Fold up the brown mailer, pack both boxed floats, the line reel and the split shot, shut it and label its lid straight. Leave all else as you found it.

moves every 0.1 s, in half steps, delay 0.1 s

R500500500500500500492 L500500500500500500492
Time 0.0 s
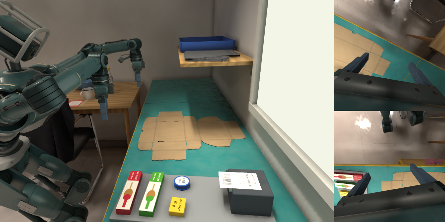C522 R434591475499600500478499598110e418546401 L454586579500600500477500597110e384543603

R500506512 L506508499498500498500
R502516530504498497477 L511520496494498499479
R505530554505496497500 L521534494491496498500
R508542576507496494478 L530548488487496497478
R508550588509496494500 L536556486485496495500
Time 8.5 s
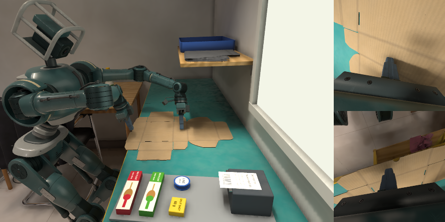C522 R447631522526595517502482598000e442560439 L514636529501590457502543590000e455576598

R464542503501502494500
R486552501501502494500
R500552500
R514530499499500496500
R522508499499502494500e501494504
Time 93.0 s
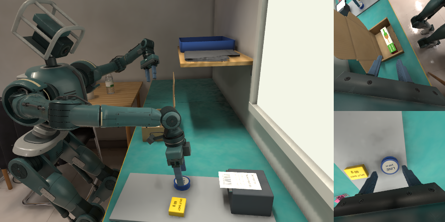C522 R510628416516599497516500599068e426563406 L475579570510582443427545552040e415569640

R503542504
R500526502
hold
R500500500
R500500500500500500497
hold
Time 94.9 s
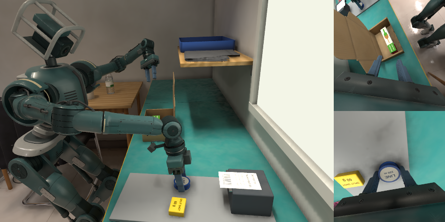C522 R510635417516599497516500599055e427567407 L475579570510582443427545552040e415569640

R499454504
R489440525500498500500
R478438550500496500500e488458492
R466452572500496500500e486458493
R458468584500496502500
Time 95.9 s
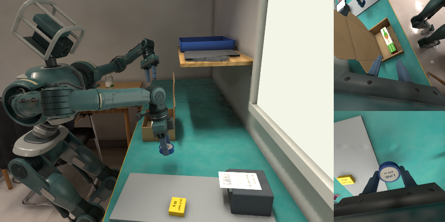C522 R496616446516599498509500600055e424553406 L475579570510582443427545552040e415569640

R460478590e512474526
R462480592502496502500e518474535
R469484594500494502500
R484492597500494500500
R499500602
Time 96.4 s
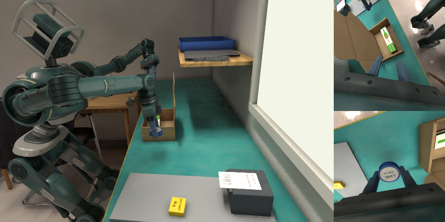C522 R486611469516599499505500600055e428546414 L475579570510582443427545552040e415569640

R509504602502498500500
R513506601500496500500
R515506599500496500500e531502588
R515506601
R515506601502498500500
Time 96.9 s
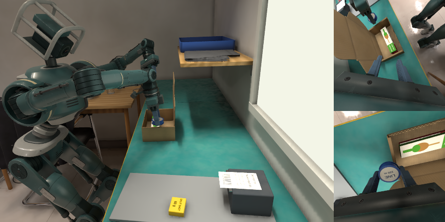C522 R486612499516599499501501600055e438547436 L475579570510582443427545552040e415569640

R515506601502496500500
R515506601
R514506597500498498500
R510506578500498500500
R508504558500498500500
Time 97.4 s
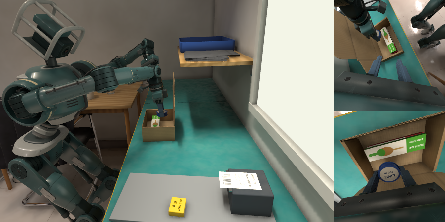C522 R490614527516599500499500600055e442552463 L475579570510582443427545552040e415569640

R506502529
hold
hold
hold
hold
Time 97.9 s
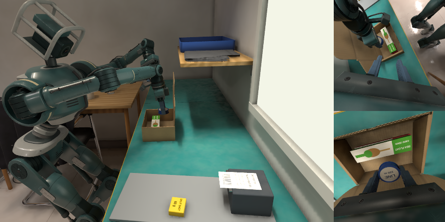C522 R491614535516599500498500600055e441554472 L475579570510582443427545552040e415569640

hold
hold
hold
R500500498
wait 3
R508536500
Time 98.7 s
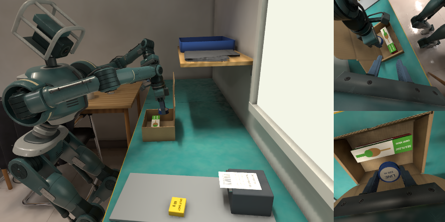C522 R491614534516599500498500600055e441554471 L475579570510582443427545552040e415569640

R515574501
R515588501
R514580499
R510562500
R506540501500500500512
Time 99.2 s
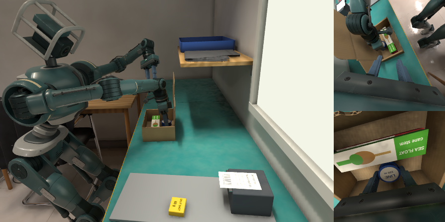C522 R495633534516599500498500600055e442564474 L475579570510582443427545552040e415569640

R504520499
hold
R500500500
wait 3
R496478501
R492452500
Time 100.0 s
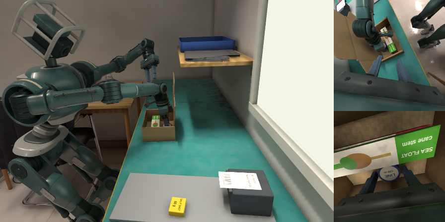C522 R495636534516599500498500600067e442568475 L475579570510582443427545552040e415569640

R487422499
R483404495
R480410474500508500500e496434460
R482432443500518500500
R482462416500528500500
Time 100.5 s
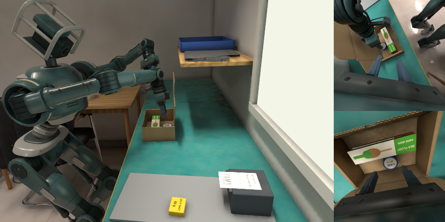C522 R491617532516599500501500600067e441555469 L475579570510582443427545552040e415569640

R483490401500534500497
R485502391500536500500
R485504391500534500500
R483502391500536500500
R486502393500536502500e475482417
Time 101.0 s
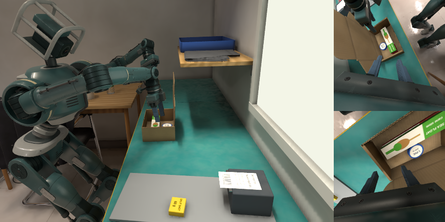C522 R487612505516599495530500595064e440546444 L475579570510582443427545552040e415569640

R486502393500536502500
R486502393498536500500
R490504392498536500500
R498504392500536500497
R511506398500536500500
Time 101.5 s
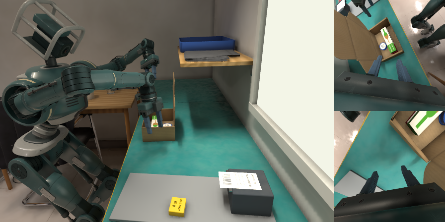C522 R484613476514599490561500579064e431543422 L475579570510582443427545552040e415569640

R522508399498536500500e478506464
R526510401498538502500e482506471
R527510402500538500500
R525512403500536500500
R526510401500536500500
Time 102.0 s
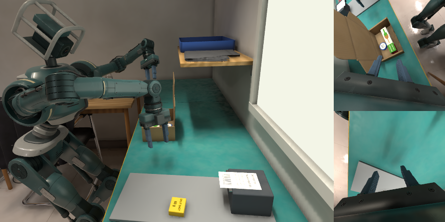C522 R489615448509599486584500554061e425546411 L475579570510582443427545552040e415569640

R527510402498536500500
R526510401498538500497
R527510402500538500500
R526510401500538500500
R527510402498536498500
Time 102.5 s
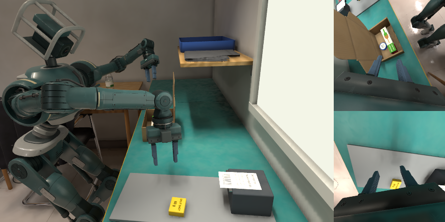C522 R497617421503599484598500521058e424551406 L475579570510582443427545552040e415569640

R527510404498536498500
R525510413500532500500
R524510419500530500500
R519518435498524500500
R512530459498516498500
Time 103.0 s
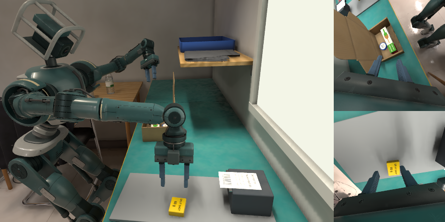C522 R504620395497599484599501488058e430560412 L475579570510582443427545552040e415569640

R506528480
R504514491500502500500
hold
hold
hold
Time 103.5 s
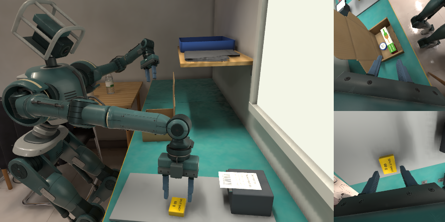C522 R505625389496599484598500480058e435567418 L475579570510582443427545552040e415569640

R500518500
R500538498
R500546498
R502540498
R502526500
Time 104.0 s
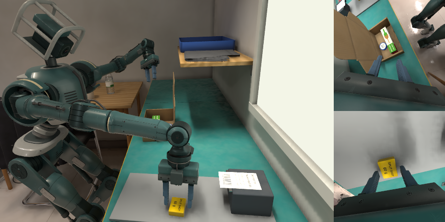C522 R505632389496599484598500480058e435570418 L475579570510582443427545552040e415569640

hold
hold
R500500500500500500497
hold
R498500498500500500497
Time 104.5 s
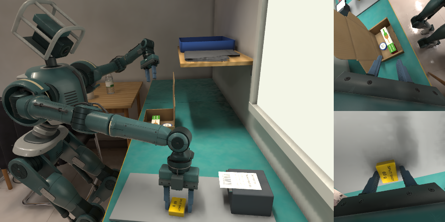C522 R506635389497599484598500481055e436573420 L475579570510582443427545552040e415569640

hold
R500500500500500500497
hold
R500500500500500500497
hold
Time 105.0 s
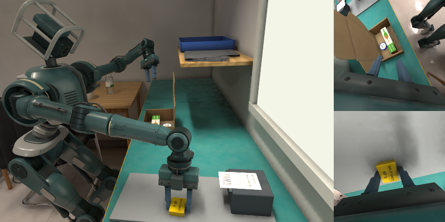C522 R505635389497599484598500481049e435572419 L475579570510582443427545552040e415569640

R500500500500500500497
hold
R500500500500500500497
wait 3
R500478500
R500458502500498500500
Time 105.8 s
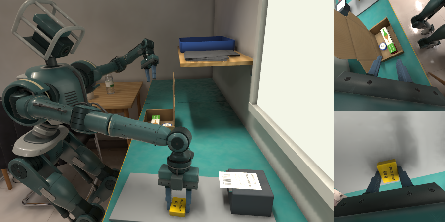C522 R505635389497599484598500481045e435572419 L475579570510582443427545552040e415569640

R497448517500492500500
R491452537500486500500
R486458548502480500500e467442458
R481470565502472500500
R478482582500466500500
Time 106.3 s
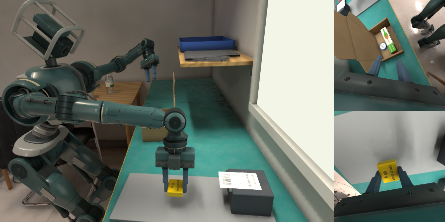C522 R503622397499599484600500493045e430560411 L475579570510582443427545552040e415569640

R478484588500464500500
R478484588502466500500
R476486589502466500500
R476486589500464502500
R476486589500464502500
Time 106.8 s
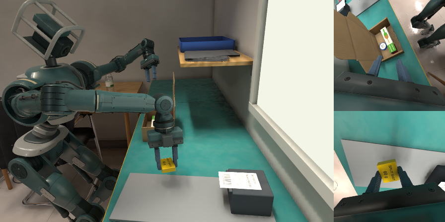C522 R497618421505599484597499526045e423552406 L475579570510582443427545552040e415569640

R478484588500464500500e500476512
R478484588500464500500
R476484589500466500500
R477486586502466502500
R478486588502464502500
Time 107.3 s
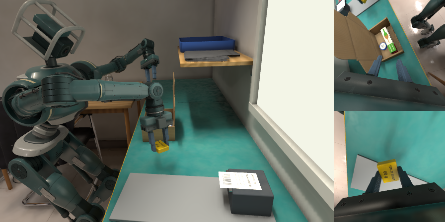C522 R490614445510599486583500557045e424546409 L475579570510582443427545552040e415569640

R476486591500464500500
R478486590500464500500
R482488588500466500500e518484537
R487492586500466500500e522486545
R500498586500464500500
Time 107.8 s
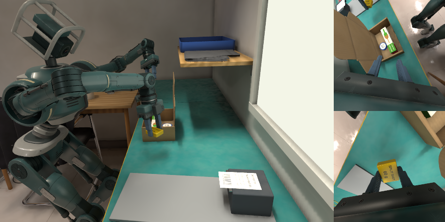C522 R484611470513599490559500581045e428543417 L475579570510582443427545552040e415569640

R512504585500464502500
R518506584500466502500
R518506586502464500500
R518506584502464500500
R520508584500464500500
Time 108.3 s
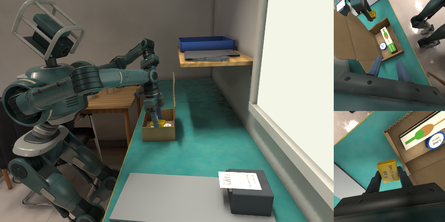C522 R487612493515599495528500596045e436545432 L475579570510582443427545552040e415569640

R520508584500466500500
R516506578502468498500
R513506563502474498500
R509504543500482500500
R504502520500492500500
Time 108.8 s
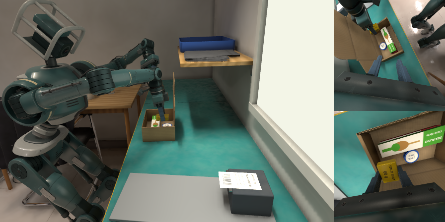C522 R491614512516599500502500600045e441550449 L475579570510582443427545552040e415569640

hold
hold
R508536498
R515572501e508534511
R515588501e509542514
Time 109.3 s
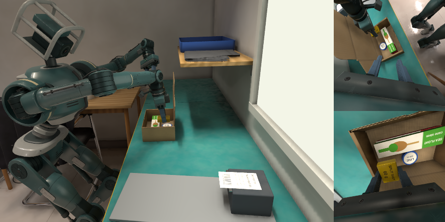C522 R493619515516599500498500600045e442552452 L475579570510582443427545552040e415569640

R514578499e506540511
R510562500
R506540501500500500511
R504520499
hold
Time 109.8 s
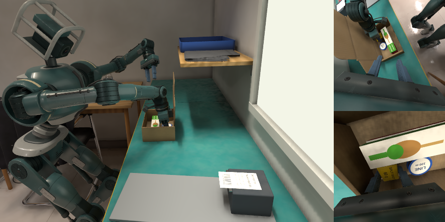C522 R496636515516599501498500600051e444562455 L475579570510582443427545552040e415569640

hold
hold
hold
R500476500
R500450500
R500424500
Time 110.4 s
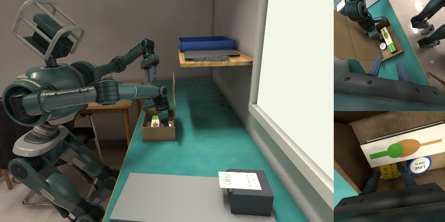C522 R496633515516599500498500600056e444562455 L475579570510582443427545552040e415569640

R499406496502500500497
R496408480510500500500
R490426463520500500497
R489454449529500500500
R488476443533500501497
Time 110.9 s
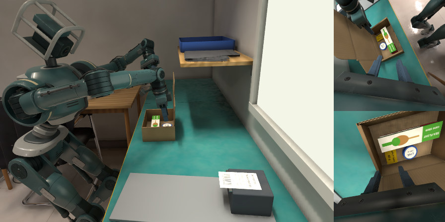C522 R494611509517598511498489599050e441551445 L475579570510582443427545552040e415569640

R487486439533500501500
R488488441531502504497
R492492453531508510500
R497494464528514517497
R501496473523518522500
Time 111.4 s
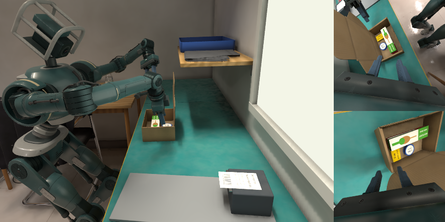C522 R492607496514592537502463593044e434556419 L475579570510582443427545552040e415569640

R501496477519520525500
R502496481519520525500e496512489 L506498499495496503500
R505498485517520525500 L511496496489492508503
R505498487517520525500 L517494494482486512500
R506498489517520525500 L521492494477482515500
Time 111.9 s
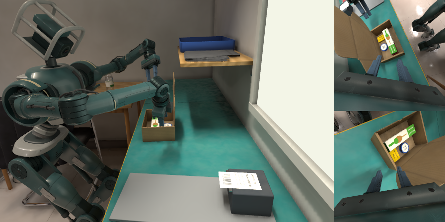C522 R493606489502584554531448580041e431561413 L477579569509579439423545546043e416570639

R506498489516520525500 L523492493477480517500
R506496491516520525500 L525492493477480519504
R506498489516522525500 L525490493475480517500
R506496489516522525500 L525490495475480517500
R506496491516520525500 L525490495477480517500
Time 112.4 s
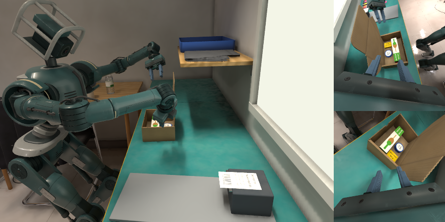C522 R495605486495574567558448562041e431566412 L483576568510565424410539521047e416571639

R508496490516518525500 L525490495477480517503
R508496490516520525500 L525492495475480517500
R509496492516520525500 L525490495475480517500e495498505
R509496492516520525500 L525490495477480517500
R510496490516520527500 L525488495477480517503
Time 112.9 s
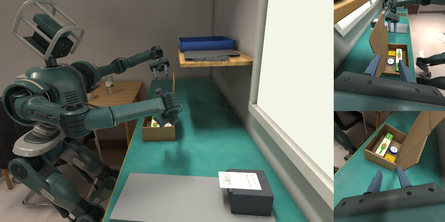C522 R497604484492562578580457542041e431570412 L490574566516548414403524496050e416572639

R512494489516520525500 L525492495477482517500
R514492491517518525500 L526490497475480517500
R516490490517518525500 L528490496475480517500
R521488494519518525500 L526490497477482515503
R532482495523514522500 L522492497482484512500
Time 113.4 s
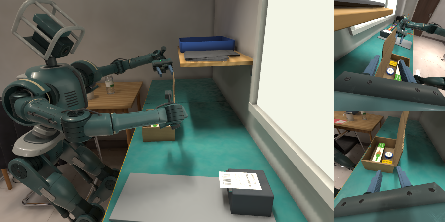C522 R501602481494546588594474521041e431575412 L498571565526531409404505474056e415573640

R541476500524510517500 L516494499488488509500
R544474503523506512500 L508498498493494506500
R540476506520502506500
R523486503511500502497
hold
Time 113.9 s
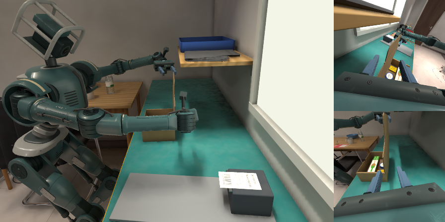C522 R511596481495527596598483510041e438578425 L501570565531525408406497467056e415573640

R500498498500500498500
R500500500
hold
R500500500500500500497
R500500500
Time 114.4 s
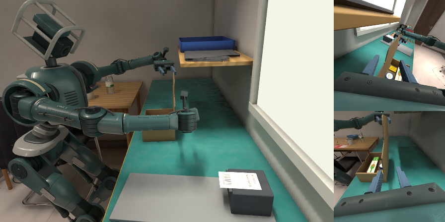C522 R511596481495527596598482510036e439578427 L501570565531525408406497467056e415573640

R500500500500500500497
hold
R500500500500500500497
hold
R500500500500500500497
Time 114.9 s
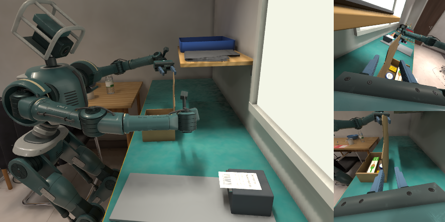C522 R511596481495527596598482510030e439578427 L501570565531525408406497467056e415573640

L503502493
L507504482500502500500
L511508465500506500500
L518510451500508500500
L517510445500510498491
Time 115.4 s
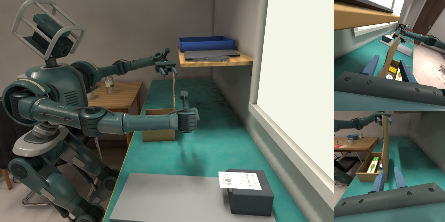C522 R511596481495527596598482510027e439578427 L502571559528525407405497470056e418574638

L511508447499512496500
L499506464500514492479
L484500483501518485500
L474496495500520482477
L471496500500522482500
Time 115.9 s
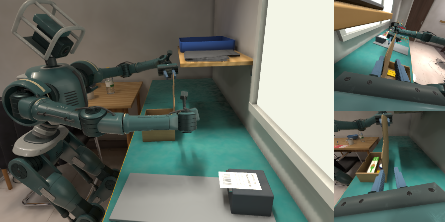C522 R511596481495527596598482510027e439578427 L502572550517524404401505484027e427577633

L473498499501520484488
L478498501501516485500
L484498499502512491500
hold
L498500500
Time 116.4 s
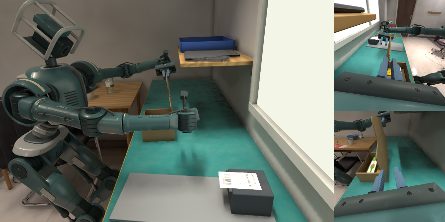C522 R511596481495527596598482510027e439578427 L496572549506524403402517499010e427578633

hold
L500500500500500500490
hold
hold
hold
L500504500
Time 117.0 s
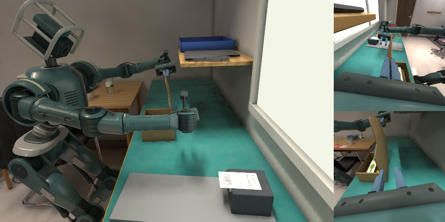C522 R511596481495527596598482510027e439578427 L496572549506524403402517499002e427578633

L500508500
L502512500e502496500
hold
hold
hold
R501500514500502500500
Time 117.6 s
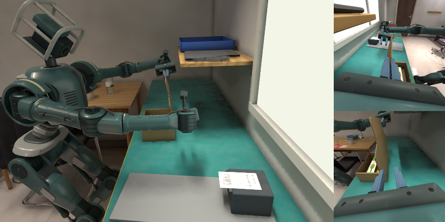C522 R511596481495527596598482510027e439578427 L497572549506524403402518498002e427577633

R498500531500506500500
R491502547500506500500
R482504551502504500507e485502468
R463508540e474504454
R448510525500504500517
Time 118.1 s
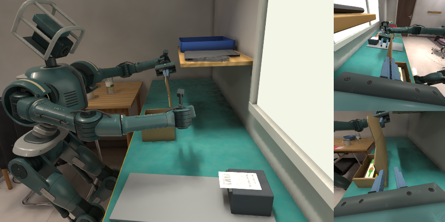C522 R509596490498526597598482507031e436579421 L497572550506524403402518498002e427577633

R450510533500506500500
R461510549502506502510 L502512500
R478508562502504502500
R492504567500504500496
R501502571
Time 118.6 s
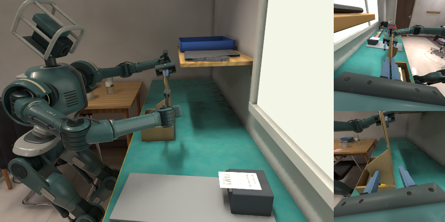C522 R498598501502525597598483502052e430581412 L496572550505523403402518499002e427577633

R507500570500500500485
R506500556
R506498540500500500480
R508498519
R510498508500502500486
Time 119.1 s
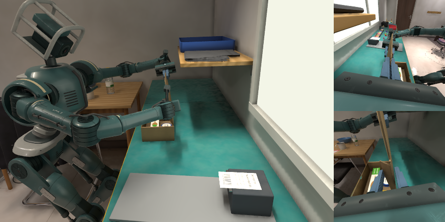C522 R498598516503525597598482502026e435582419 L496572550506523403402518499002e427577633

R508500500
R506500501
R506500501500500500494
R504500499500500500488
hold
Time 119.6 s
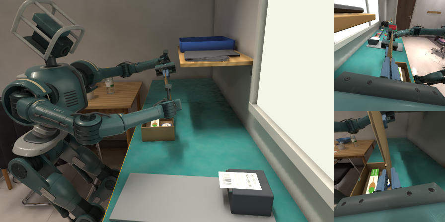C522 R499597517503525597599483502010e436582421 L496572549506523403402518499002e427577633

hold
hold
R506502499
R506506499
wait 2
L498512500501500485500
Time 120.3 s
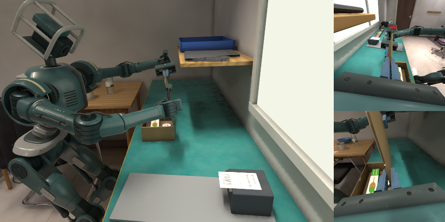C522 R500597517502525597599483502009e436581422 L496572549506523403402518499002e427577633

L492514500500500471500
L490516500500500463500
L492516500500500463500
L492516500501500465500
L492518500500500463500
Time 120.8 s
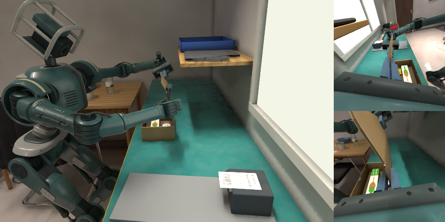C522 R500598517502525597598483502009e436582422 L494573549512521403411545499002e422578635

L492518500500500463500
L492518500500500463500
L494520499500500463500
L494520499500500463500
L496520501501500465500
